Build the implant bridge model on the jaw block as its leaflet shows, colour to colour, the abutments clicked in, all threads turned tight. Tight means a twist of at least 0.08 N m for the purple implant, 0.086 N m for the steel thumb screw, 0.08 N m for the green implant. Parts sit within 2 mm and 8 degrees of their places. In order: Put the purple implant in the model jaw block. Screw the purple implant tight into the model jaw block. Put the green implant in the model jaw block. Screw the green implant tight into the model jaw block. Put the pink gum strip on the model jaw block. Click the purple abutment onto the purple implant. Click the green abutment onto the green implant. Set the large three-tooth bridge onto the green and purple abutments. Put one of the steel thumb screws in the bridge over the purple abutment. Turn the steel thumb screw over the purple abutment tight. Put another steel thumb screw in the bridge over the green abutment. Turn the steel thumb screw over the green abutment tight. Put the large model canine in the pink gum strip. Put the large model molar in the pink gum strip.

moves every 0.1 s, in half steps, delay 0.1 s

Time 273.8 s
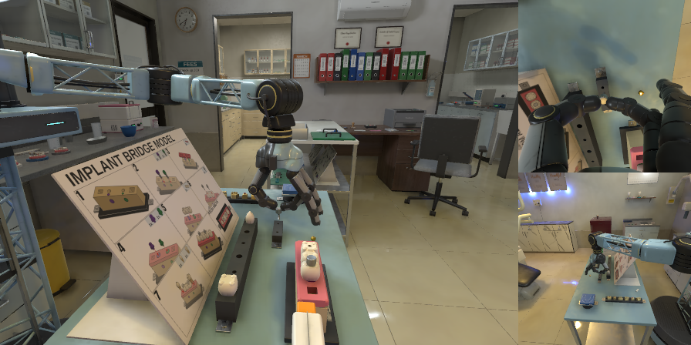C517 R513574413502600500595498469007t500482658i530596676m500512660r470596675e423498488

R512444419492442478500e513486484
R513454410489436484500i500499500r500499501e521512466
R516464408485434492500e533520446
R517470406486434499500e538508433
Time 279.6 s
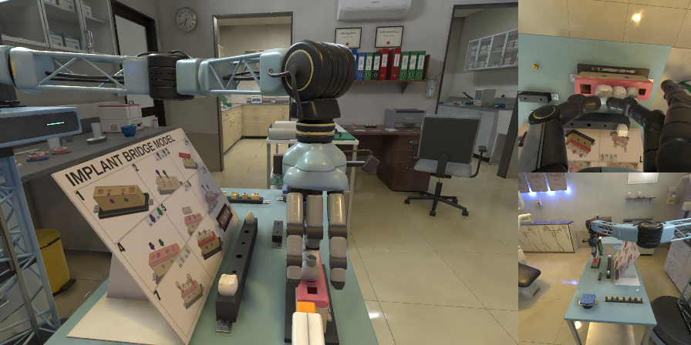C517 R522565358500600500483500401007t500482658i530602672m500513660r470602672e443493443

R497504500500574500500e498498504
R497504500502572499500
R497504500500572500500e498502504
R498504501500572500500
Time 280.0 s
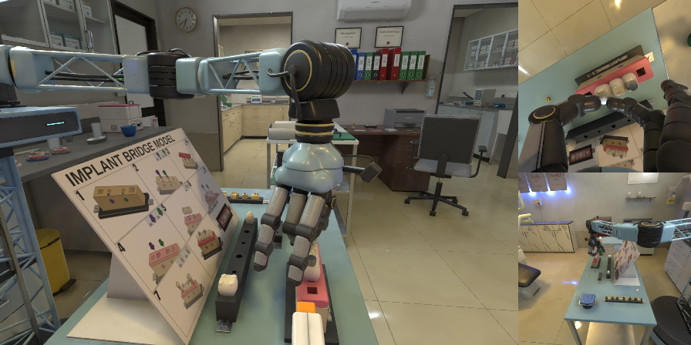C517 R522565359500600500435500424007t500482658i530602672m500513660r470602672e443492443

R498504501500572500500e498502504
R498504501500572500500
R498504501500572500500e498504504
R498504501500572500500
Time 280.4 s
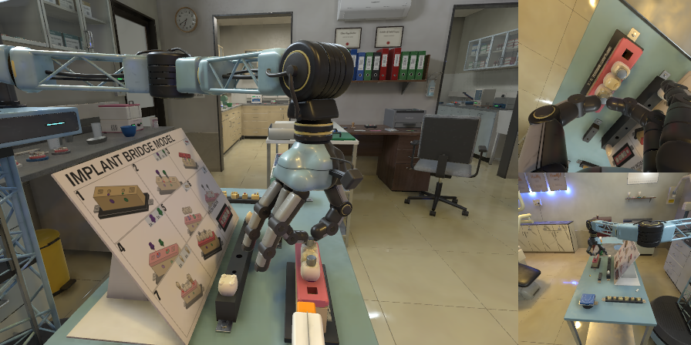C517 R522565359500600500405500469007t500482658i530602672m500513660r470602672e443492444

R498504501500572500500e502506499
R498504501500572500500
R500504500500568500500
R500504500500542500500e500502500
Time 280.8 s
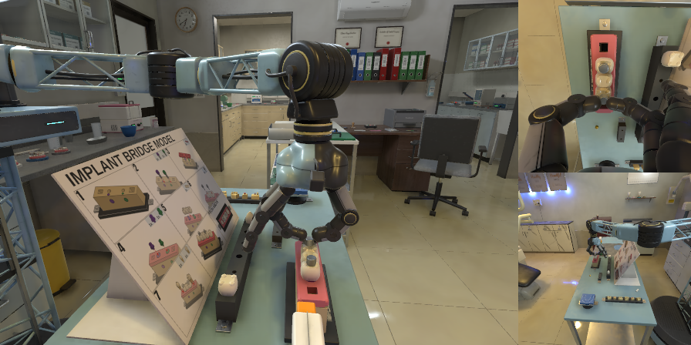C517 R522565359500600500402500522007t500482658i530602672m500513660r470602672e443492444

hold
R500504500501502502500
hold
hold
